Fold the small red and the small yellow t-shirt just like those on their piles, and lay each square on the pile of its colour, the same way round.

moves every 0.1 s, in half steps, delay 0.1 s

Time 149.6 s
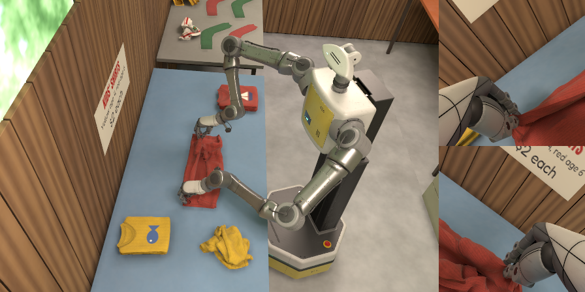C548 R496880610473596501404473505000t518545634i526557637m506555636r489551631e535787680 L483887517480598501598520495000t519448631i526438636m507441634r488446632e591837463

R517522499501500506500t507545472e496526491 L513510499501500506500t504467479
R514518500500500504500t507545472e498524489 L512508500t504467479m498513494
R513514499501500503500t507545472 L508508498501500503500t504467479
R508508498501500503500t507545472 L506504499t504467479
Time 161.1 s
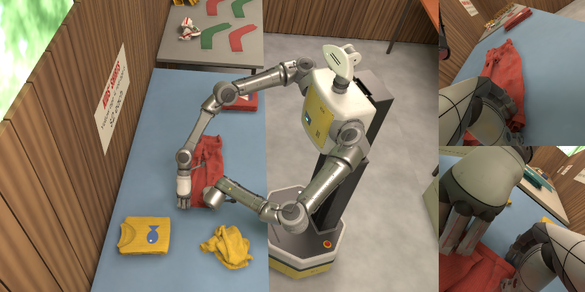C548 R482892515499600501498501400034t514526634i525576636m507576636r489576631e524792597 L513893513501600500521500402033t515474634i525425635m506425635r488424632e588813449

Ri500499500m500499500r500499500 Lt500499500r500502500
R502504504t500501500r500497500 L501502503t500498500r500503500
R503504507t501511498i500493499m500496499r500494500 L501502506t501489498i499505499m500502499r500505500
R504502509498500499500t500502500i500498500m500498500r500499500 L500502507t500498500i500501500m500501500r500502500
R504502509t501503500i500496500m500496500r500497500 L500502507t500498500i500503500m500504500r500502500
R502502508t500502501i500497500m500496500r500497500 L500500507t500499501i500502501m500503501r500503500
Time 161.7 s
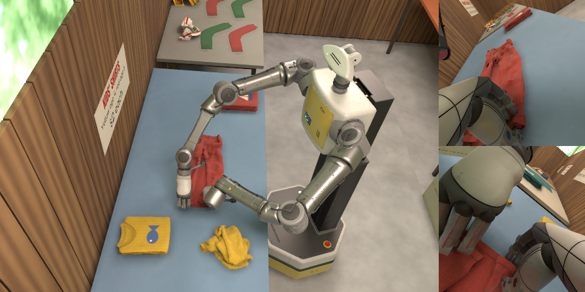C548 R482892516499600500498500400026t515530633i525571635m507573635r489572631e524792598 L512893514501600500521500402025t515468634i525428635m506427634r488428632e587814449

R502502508i500496500m500495500r500496500 L500500507i500502501m500503501r500504500
R504502509t500502501i500495500m500495500r500495500 L500502507t501496500i500503501m500503501r500505500
R504502509t500503500m500495500 L500502507t501496500i500504500m500504500
R504504509t500503500i500495500m500495500r500495500 L500502507t501496500i500504500m500504500r500506500
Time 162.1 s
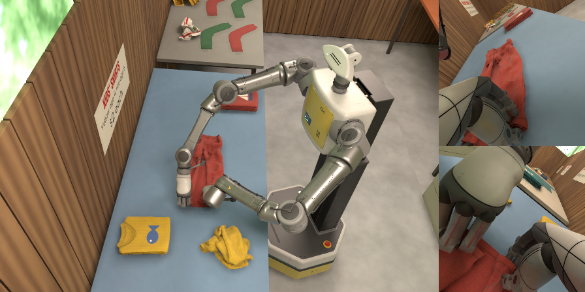C548 R482892517499600500498500400018t516534634i525568635m507568635r489568631e524792599 L512893515501600500521500402019t516467634i525432635m506431635r488432632e587814450

R504504509t500503501i500494500m500494500r500495500 L499504509t501496500i500505500m500504500r500506500
R504502509t500502501i500494500m500495500r500495500 L500502507t501496500m500504501r500506500
R504502509t500502501i500494500m500494500r500495500 L500502507t501496500i500503501m500503501r500506500
R504504509t501504500i500494499m500494499r500495500 L500504507t501495500i500504500m500504501r500506500
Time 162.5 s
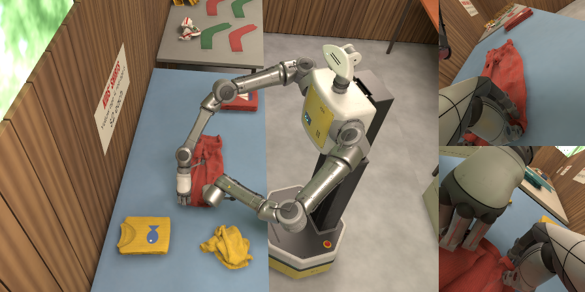C548 R482892518499600500498500400007t517538634i525562636m507563636r489562631e523792600 L512893516501600500521500402009t516463634i525438635m506437635r488439632e586814451

Rt501505500i500493499m500494499r500495500 L501504506t501494500i500504500m500504500r500506499
Rt501505500i500493499m500493499r500495500 Li500505500m500504500r500506499
R504504505t501505500r500495500 Lt501493499m500505500
Rt500501499i499497499m500493499r500495500 L502504501t501496499i500505500
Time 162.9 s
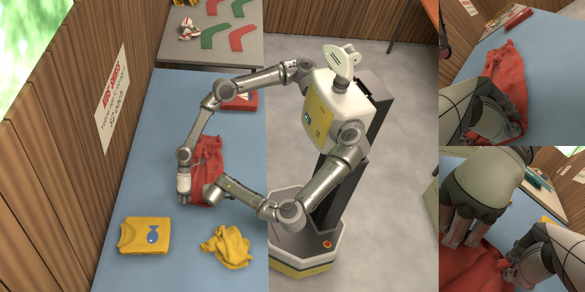C548 R482892519499600500498500400000t517541635i526558637m507558636r489556632e523791601 L512893517501600500521500402002t517461636i525442636m506442635r488447631e586814451

Rt502516495i497489496m499494497 Li500506499m500505500
Rt504533485i494479491m499489494 Lt502483495i499508497m500504498
Rt507547473i492471486m498485491 Lt504465485i496516492m500508495
Rt507547472i492471485m498484491 Lt507450473i493524487m499513493
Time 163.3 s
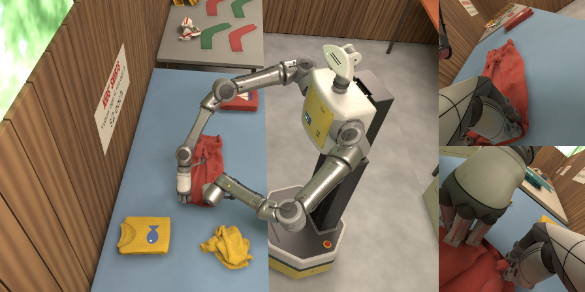C548 R482892519499600500498500400000t517542635i526557636m507556636r489552632e523791602 L512893517501600500521500402001t516462636i526445636m506444636r488448631e586814451

Rt507546472 Lt508449470i493526485m499514492
Rt507546472m496484491 Lt507450470
Rt507546472i492471485 Lt507451470
Rt507546472 Lt507452471
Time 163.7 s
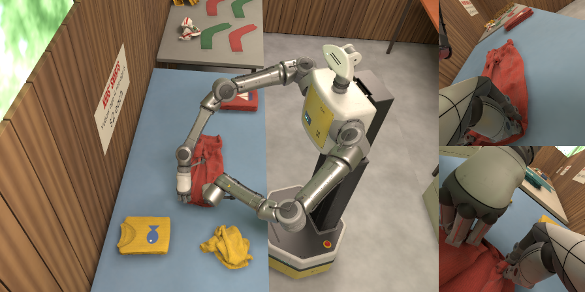C548 R482892519499600500498500400000t517543635i526556636m509556636r489551632e523791602 L512893517501600500521500402000t517458635i525444636m505444635r488448631e586814451

Rt507546472 Lt507452471
Rt507547472 Lt507452471
Rt507547472 Lt507452471
Rt507547472 Lt507452471
R503502502t507547472 Lt507452471
R503498502t507547472 L503498502t507452471
R502490504t507546472 L505490503t507452471
R503480507t507546472 L504480505499500502500t507453471i493528485
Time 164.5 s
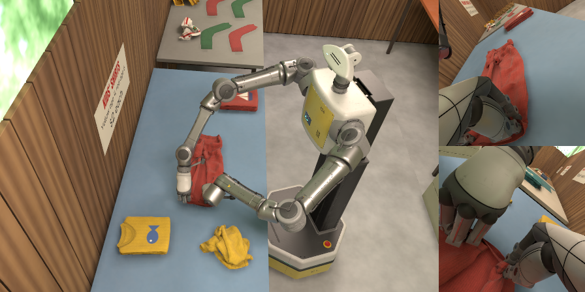C548 R482892519500600500498500400000t517544635i526556636m508556637r489551632e523790602 L512892517501600500521500402000t517457635i526443636m505446634r488448631e586814451

R504468509t507546472 L505468508t507453471
R503458514t507546472 L506458513t507453471
R503452518498500499500t507546472 L507450519t507453472m500511494
R501452524t507546472 L507450523t507453472
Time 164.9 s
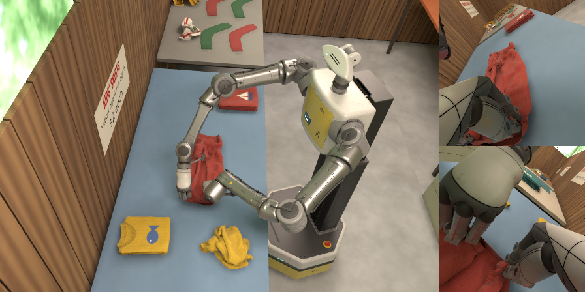C548 R482886521499600500498500400000t517544635i526555636m508556636r489551632e522785604 L512887518500600500521500402000t517457635i526443636m505446634r488448631e586811449

R502454527497500498500t507546472 L506454528498500499500t507453472
R502456530496500500500t507546472 L504454531496500500500t507453472
R500458533496500500500t507546472 L505456534496500500500t507453471e479472510
R502458534496500500500t507546472 L505458537t507453471
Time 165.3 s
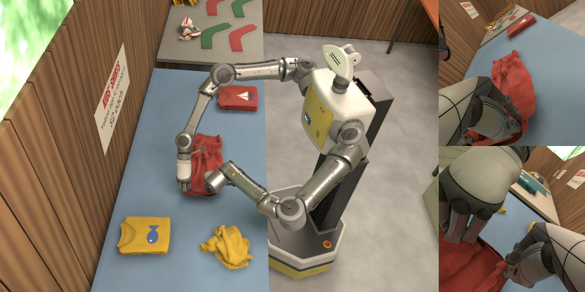C548 R482875527500600497498497400000t517544635i526555636m508556636r489551632e520774615 L513875525500600498521498402000t517457635i526443636m504447634r488448631e583804449

R503460535496500500500t507546472 L505460537497500498500t507453472
R502464537496500500500t507546472 L506462539t507453472
R503464540496500500500t507546472 L506464539496500500500t507453472
R504466543496498500500t507546472 L506466542t507453471
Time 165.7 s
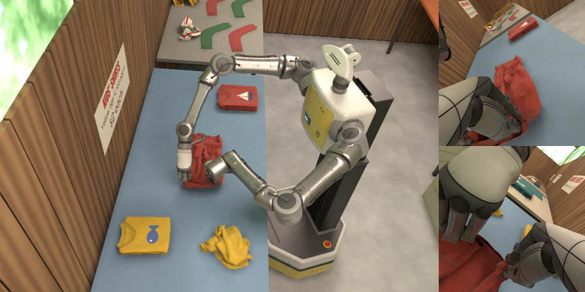C548 R482867534500600494498494400000t517544635i526555636m508556636r489551632e519770623 L514867532501600496521495402000t517457635i526443636m504447634r488448631e580800451

R503468544496498500500t507546472 L505466544497502501500t507453471
R503470544496500500500t507546472 L507470545497502501500t507453471
R504470545496500500500t507546472 L505472544497500501500t507453472
R504472545497500498500t507546472 L506474546497500498500t507453472
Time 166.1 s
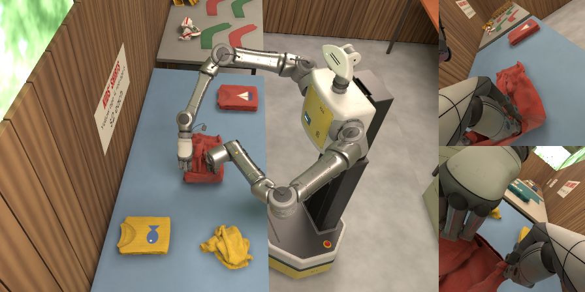C548 R483861543499600490498490400000t517544635i526555636m508556636r489551632e520765634 L515861541501600493520493402000t517457635i526443636m504447634r488448631e576796455

R503476547497500498500t507546472 L506474546497502498500t507453472e471480534
R505480544t507546472 L505478544t507453471
R506484539497500501500t507546472 L504482538t507453471
R503488528t507546472 L506488528499502502500t507453471
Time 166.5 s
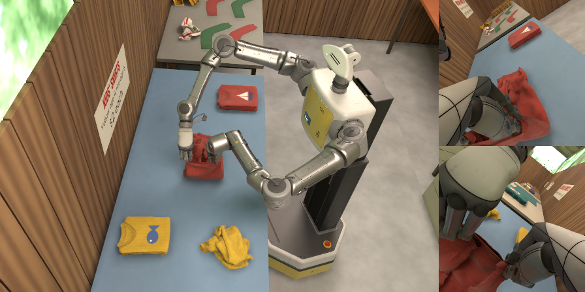C548 R483855554500599487498487401000t517544635i526555636m508556636r489551632e523761647 L515855552502600491519490402000t517457635i526443636m504447634r488448631e569792463

R503492521498500499500t507546472 L504490519t507453472
R502494511t507546472 L502494511500500500500t507453472
Rt507546472 Lt507453472
R503498499t507546472 Lt507453471
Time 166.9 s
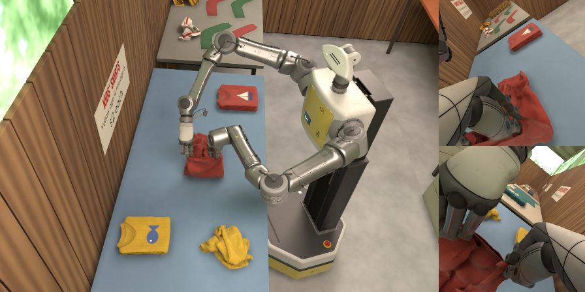C548 R483853558500599486498486401000t517544635i526555636m508556636r489551632e523761650 L516854556502599490519490402000t517457635i526443636m504447634r488448631e568792465

Rt507546472 Lt507453471
Rt507546472 Lt507453471
Rt507546472 L504498500t507453472
R503496507t507546472 L505496508t507453472
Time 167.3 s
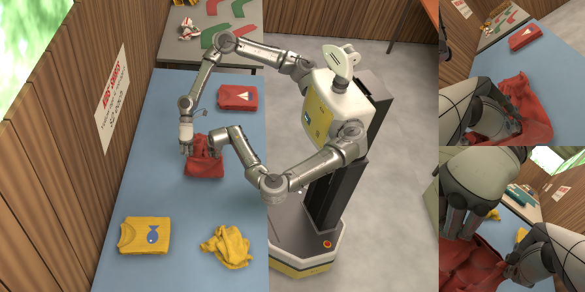C548 R483853558500599486498486401000t517544635i526555636m508556636r489551632e523761650 L516854556502599490519490402000t517457635i526443636m504447634r488448631e568792465

R504492517t507546472 L504492517498500499500t507453472
R504488527t507546472 L504490527t507453471
R503488535497500501500t507546472 L505488534497502501500t507453471
R505488544t507546472 L506488542t507453471
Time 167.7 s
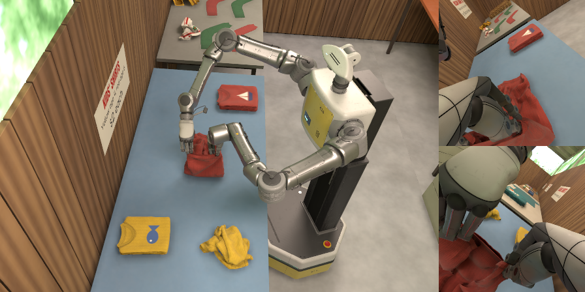C548 R484852563500599485498485401000t517544635i526555636m508556636r489551632e525759655 L516852561502599489518489402000t517457635i526443636m504447634r488448631e565791469

R507490549498500499500t507546472 L507488549497502501500t507453472
R505492551497500498500t507546472 L507492552496502500500t507453472
R504496553496500500500t507546472 L507496552t507453472
R505500551t507546472 L505500551497500501500t507453471
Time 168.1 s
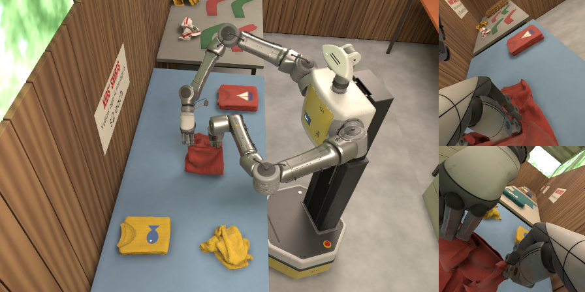C548 R484850575500598483498483402000t517544635i526555636m508556636r489551632e529760665 L517851573503599486517486402000t517457635i526443636m504447634r488448631e561790478

R507504549497500501500t507546472 L507506549497502501500t507453471
R507512549496500500500t507546472 L508512548497502501500t507453471
R505516548496500500500t507546472 L506516546497502501500t507453472e485504550
R506522546496500500500t507546472 L506520546497502501500t507453472
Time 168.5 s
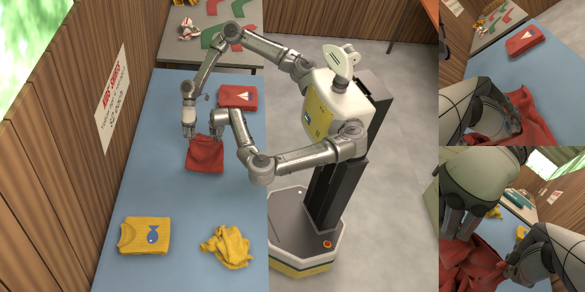C548 R485853585500598480498480402000t517544635i526555636m508556636r489551632e532761672 L518853582503599484516484403000t517457635i526443636m504447634r488448631e558791486

R505524544494500501500t507546472 L507524545497502501500t507453472
R505526544494500501500t507546472 L508526543t507453471
R505528544496500500500t507546472 L506528542497502501500t507453471
R506530542496500500500t507546472 L505530541497502501500t507453472
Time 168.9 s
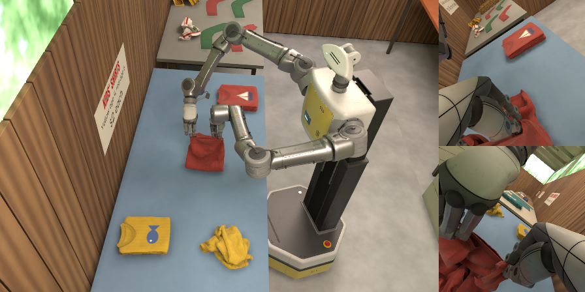C548 R485859596500597476498476403000t517544635i526555636m508556636r489551632e536769681 L518859594503598481514481403000t517457635i526443636m504447634r488448631e555794499

R506530539494500501500t507546472 L505530541497502501500t507453472
R505530541494500501500t507546472 L507530540t507453472
R505530541496500500500t507546472 L507530540497500501500t507453471
R507532538496500500500t507546472 L507532538497502501500t507453471
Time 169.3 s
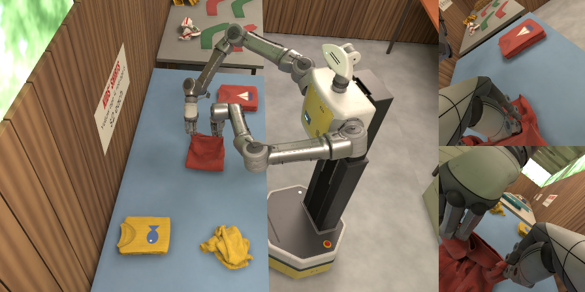C548 R486866605500596472498472404000t517544635i526555636m508556636r489551632e539775686 L519867603503598479513478403000t517457635i526443636m504447634r488448631e555798510

R505534537t507546472 L505532537497502501500t507453471
R505536537497500501500t507546472 L505534534t507453472
R505536534496500500500t507546472e501528503 L505536534497500501500t507453472e505514551
R506538532496500500500t507546472e500530500 L507538533497502501500t507453472e503502554
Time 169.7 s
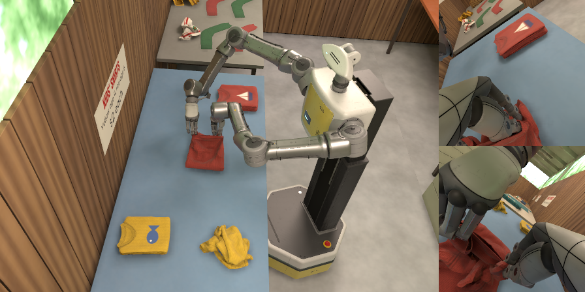C548 R487875613500595469498469405000t517544635i526555636m508556636r489551632e541781689 L520875611503597476513476404000t517457635i526443636m504447634r488448631e555801520

R505538529497500501500t507546472e500532500 L507538530497502501500t507453471e503498554
R505534525t507546472e500530500 L503534525t507453471e507504545
R504528519499500502500t507546472e499526497 L503526521t507453471e509516534
R503520514t507546472 L504520512499500502500t507453472
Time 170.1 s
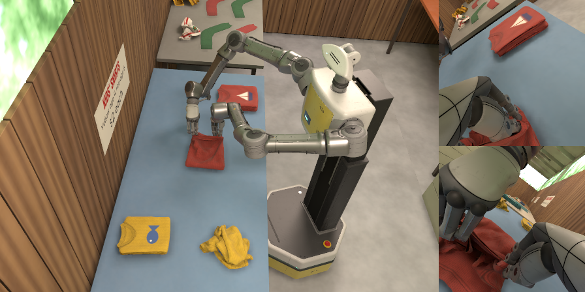C548 R487883619500594467498467406000t517544635i526555636m508556636r489551632e542786690 L520883617503597475512474404000t517457635i526443636m504447634r488448631e556802529

R504514509t507546472 L505514508t507453472
R502506504500500500500t507546472 Lt507453471
Rt507546472 L504500500t507453471
R503496499t507546472 L503498499t507453471
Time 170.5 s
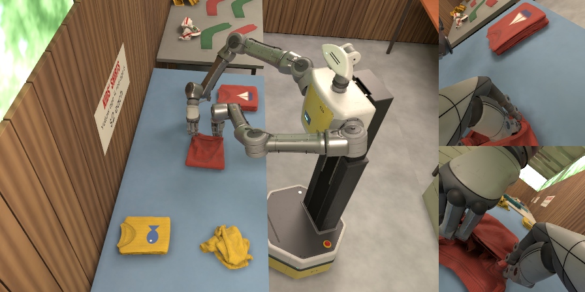C548 R487885620500594466498466406000t517544635i526555636m508556636r489551632e542788690 L520885618503597474512474404000t517457635i526443636m504447634r488448631e557804531

Rt507546472 Lt507453471
Rt507546472 Lt507453472
Rt507546472 Lt507453472
R503500502t507546472 L503500502t507453471
R502504508t507546472 L505504508t507453471
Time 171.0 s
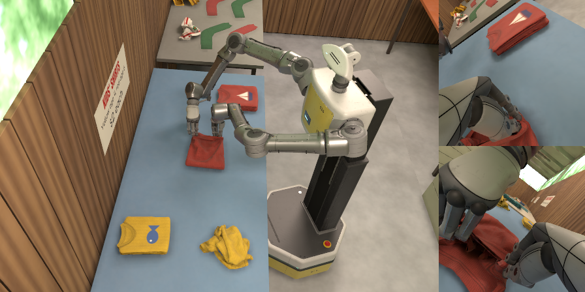C548 R487885621500594466498466406000t517544635i526555636m508556636r489551632e542788690 L520885619503597474512474404000t517457635i526443636m504447634r488448631e557804532

R502506511t507546472 L505506510503500499500t507453471
R502508511503500499500t507546472 L505506510t507453471
R501506510t507546472 L505506510503500502500t507453472
R501506510503500499500t507546472 L505506510t507453472
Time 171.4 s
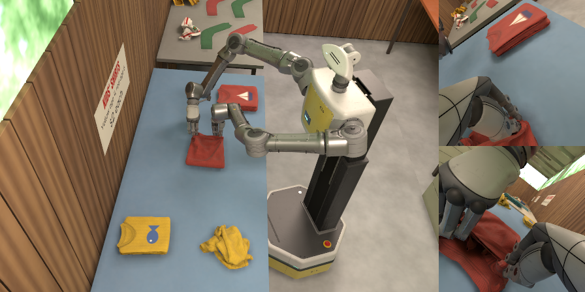C548 R487887624500595467498467405000t517544635i526555636m508556636r489551632e542789690 L521887621503597476512476404000t517457635i526443636m504447634r488448631e558806534

R501506513t507546472 L507506512502500501500t507453471
R501506513503500502500t507546472 L507508512503500499500t507453471
R502504508t507546472 L505506508t507453471
Rt507546472 Lt507453472
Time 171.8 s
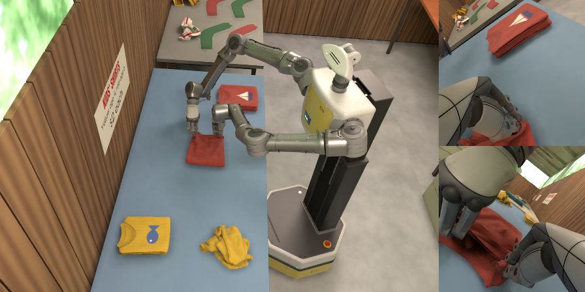C548 R487889626499595469498469405000t517544635i526555636m508556636r489551632e542789690 L521889624503597477512477403000t517457635i526443636m504447634r488448631e559807536

Rt507546472 Lt507453472
Rt507546472 Lt507453471
Rt507546472 Lt507453471
Rt507546472 Lt507453472
Rt505540477i493476488m498487492r500503500 Lt505460477i494523488m501507495r500497501
Rt501517491i497494496m499501496r500513501 Lt501483491i497506495m502495499r500490501
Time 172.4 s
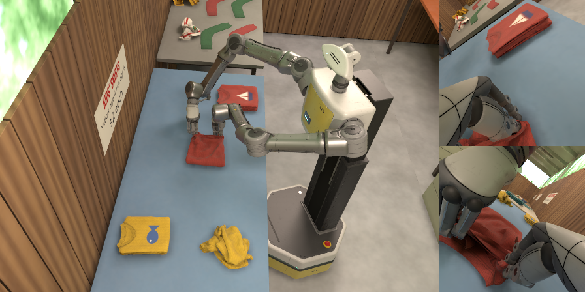C548 R487889626499595469498469405000t517544635i526555636m508556636r489551632e542789690 L521889624503597477512477403000t517457635i526443636m504447634r488448631e559808536

Rt498490499i500514500m499513498r500517500 Lt498510499i500484501m501481502r500477502
Rt497481500i500519500m498515499r500521501 Lt497518500i500483500m502481502r500481500
Rt496477501i499520499m498519501r500512499 Lt496523501i499482500m502481502r500490499
Rt498485501i499512499m499510501r500508499 Lt498514501i499492499m501491500r500494499
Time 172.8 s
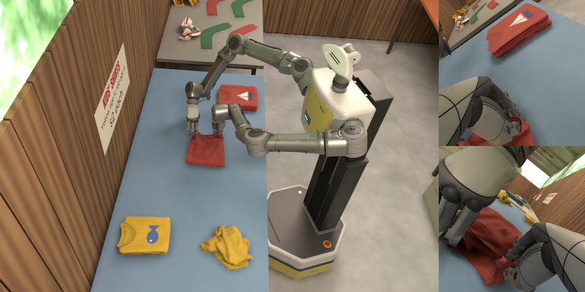C548 R487889626499595469498469405012t517538633i525566636m507567634r489568632e542789690 L521889624503597477512477403014t517462633i525431636m505432635r488430633e559808536

Rt499496500i499503499r500503499 Lt499504500m500497500
Rm500499500 Li500501500
R504492505 L505492503502500501500
R503484514503500499500 L504484512503500502500
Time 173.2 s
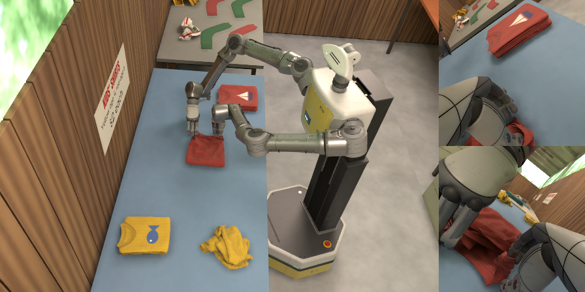C548 R487889626499595469498469405035t514525634i525576635m506576635r489576631e542789690 L521889624503597477512477403035t514475634i524424635m506424635r488424632e559807536

R503472518506500499500i500499500 L504472517506500502500
R504464517507500500500 L505464515507498500500
R503466507509500501500 L504464505507494500500
R501472498 L505470492506492502500
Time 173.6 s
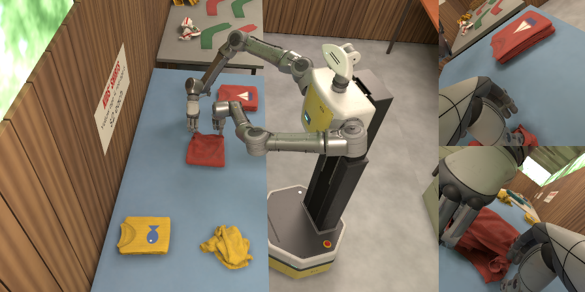C548 R487884630500596472498472404034t514525634i525576635m506576635r489576631e544784692 L521884628503598481512481403034t514475634i524424635m506424635r488424632e558806536

R495472492506498499500 L507468478506488502500e489482462
R493466488506496499500 L508460472508486503500e485470453
R492458483507496500500 L510452462511482502500e485466434
R490454482509498501500 L515448455511476502500
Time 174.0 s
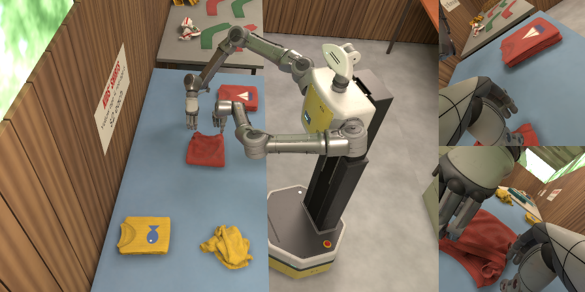C548 R485877629500597478500478403034t514525634i525575635m506575635r489576631e543777691 L522875624502599488523487403034t514475634i524424635m506424635r488424632e555799522

R491458477509498501500 L514452448509474501500
R493468477507496500500 L512464444506472502500
R492478476507496500500 L509474442504472500500
R492482476507496500500 L508480443504472500500
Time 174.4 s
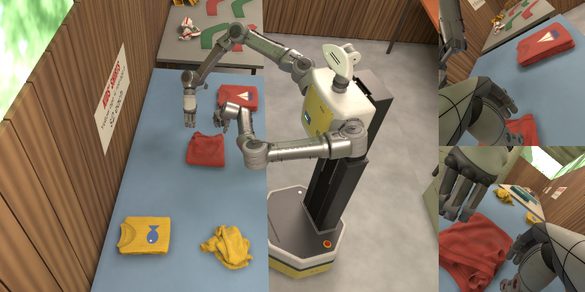C548 R483869625500599483502483401034t514525634i525575635m506575635r489576631e541772689 L525867614502600494540493409034t514475634i524424635m506424635r488424632e555798509

R493482474507496500500 L509482442502472501500
R495484475507496500500 L510482440502472501500
R495486475507496500500 L508482439502472501500
R494486472506496502500 L508486439502472501500
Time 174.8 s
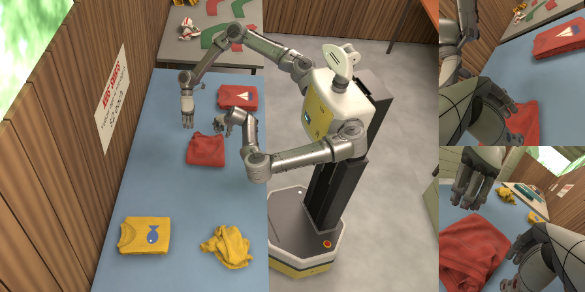C548 R481866619501599489505489401034t514525634i525575635m506575635r489576631e537768682 L526862600502600498561497421034t514475634i524424635m506424635r488424632e558802492

R494488472506496502500e485502479 L507488438501472503500
R496490473506498502500 L507488438501472503500
R496490473507498500500 L507488438500472500500e517504454
R497490472504496500500 L506490435500470500500e517500459
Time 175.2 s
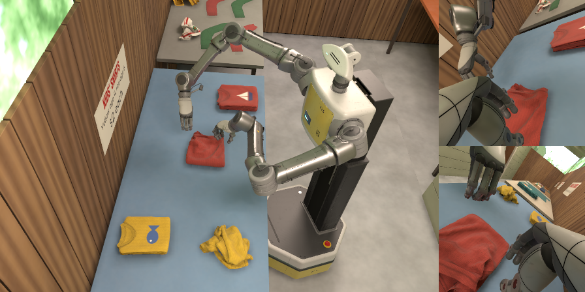C548 R479864614501600494507494400034t514525634i525575635m506575635r489576631e534767678 L527860586501600500577499436034t514475634i524424635m506424635r488424632e563805480

R498492470504496500500 L504492434500470500500
R498492470504498500500 L504492434499472502500
R498492470504498500500 L504494434499472502500
R498494470503496502500e485512476 L503496433500472500500
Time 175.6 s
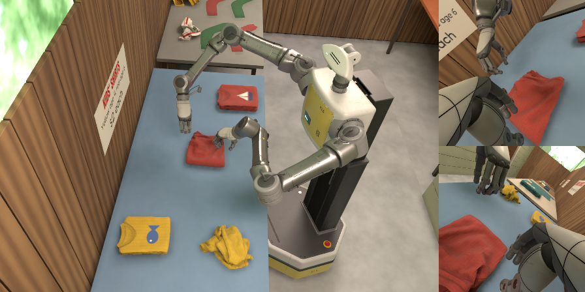C548 R478863608501600498510498400034t514525634i525575635m506575635r489576631e531765673 L527858571500600500589500455034t514475634i524424635m506424635r488424632e568807471

R498496473e487518482 L502496437500474500500
R501498477503498499500 L502496444498478499500
R500496481 L502496456497482501500
R502496485 L502498468499486502500
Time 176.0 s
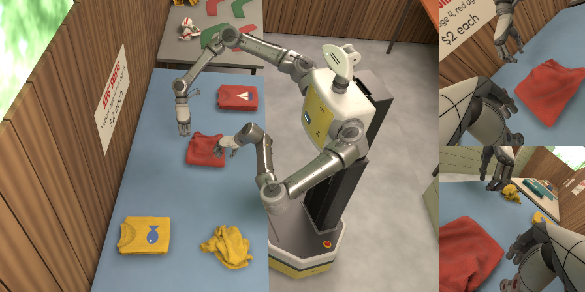C548 R477862602501600500512500401034t514525634i525575635m506575635r489576631e530767669 L527857558500600500596500472034t514475634i524424635m506424635r488424632e573807463

R504496490 L503500481500492500500
hold
L501498498
hold
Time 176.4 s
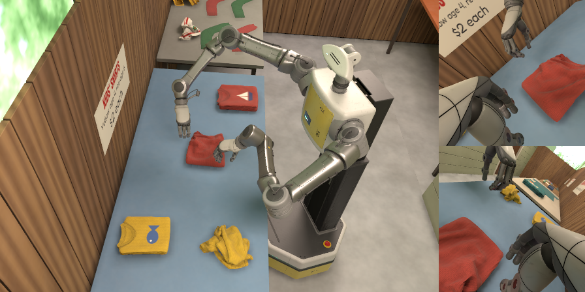C548 R477862601501600500512500401034t514525634i525575635m506575635r489576631e529767669 L527857555500600500597500477034t514475634i524424635m506424635r488424632e574808462

hold
R502498497 L503500499500502500500
R503498492502500501500i500501500m500501500r500501500 L502502501500508500500
R503500488 L500504504500514500500e499490497
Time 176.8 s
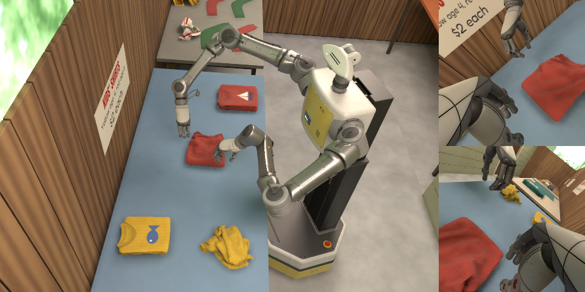C548 R477862600501600500512500401034t514525634i525575635m506576635r489576631e529766668 L527858555500600500597500476034t514475634i524424635m506424635r488424632e574808462

R504500486502502501500 L499506509499516502500
R505502484 L499508513501522503500
R506504480502502501500t500499500 L498510515502528501500
R505506477502502501500 L497512512502528501500t500501500i500499500m500499500r500499500
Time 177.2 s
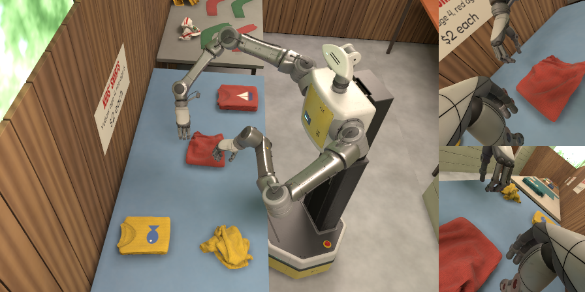C548 R477863598500600501511501401035t514525634i525576635m506576635r489577631e529766667 L526859557499600500593500464034t514475634i524424635m506424635r488424632e574807462

R505506477503502499500i500501500m500501500r500501500 L497514512502528501500m500499500
R507506478503504499500 L498514515502530501500
R507506478503504502500 L496512514503530502500
R508508479503502502500 L496514514503530502500
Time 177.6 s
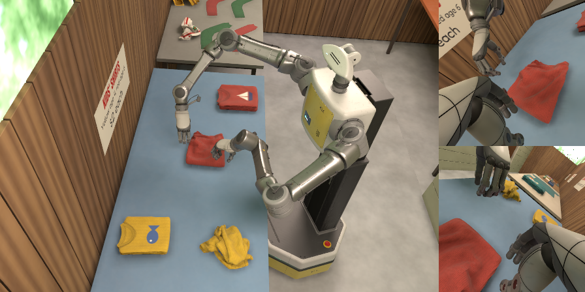C548 R478865593500600503508503400036t514525634i525577635m506577635r489578631e527766663 L525863561499600501581501442036t514475634i524423636m506423635r488423632e574805461

R507508481503502499500 L497514512503528502500
R507510481503504499500 L499514513502528501500r500499500e492480502
R508510479502504501500 L497514512502530501500
R508510479502504501500 L497514512503530502500
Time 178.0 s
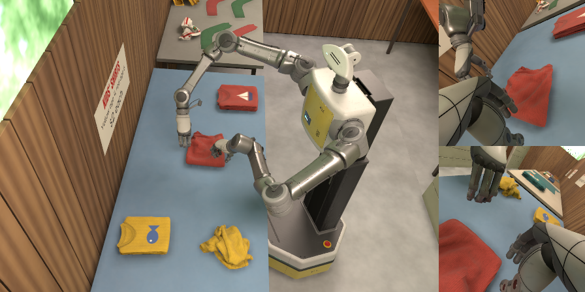C548 R479868589500600505506505400036t514525634i525577635m506577635r489578631e525767660 L524867565498600502566503425036t514475634i524423636m506423635r488422632e572802462

R509510482503504502500 L499514513503528502500
R509510482504504500500 L497516512503528502500
R510512480503504499500 L497516512503530502500
R509512482502504501500 L498516511503530502500
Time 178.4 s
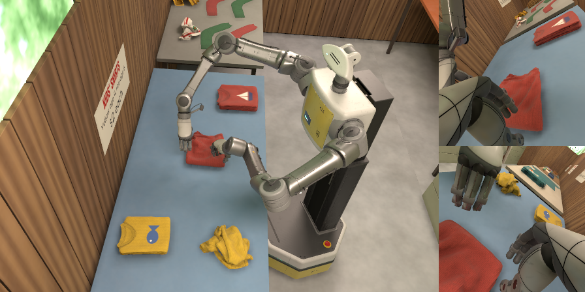C548 R480870585500600508503508400036t514525634i525577635m506577635r489578631e524767657 L523870567497600505550505414036t514475634i524423636m506423635r488422632e570799464

R511512483503504502500 L497514512503528502500
R511510483504504500500 L497512512504528500500
R511508483503504499500 L498512511503530499500
R511508483503504499500 L497510508504530500500
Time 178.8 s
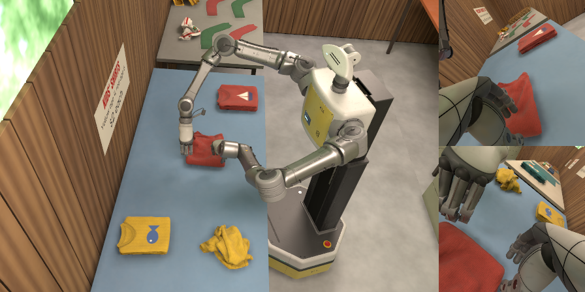C548 R482874581500599510500510401036t514524634i525577635m506577635r489578631e523767653 L521874571498600508526509404036t514475634i524423636m506423635r488422632e563786473

R512510484504504500500 L495508511503528502500
R512512484504504500500 L497512512503528502500
R514516483504504500500 L502518511504530500500
R511528486502504501500 L503526507506524499500
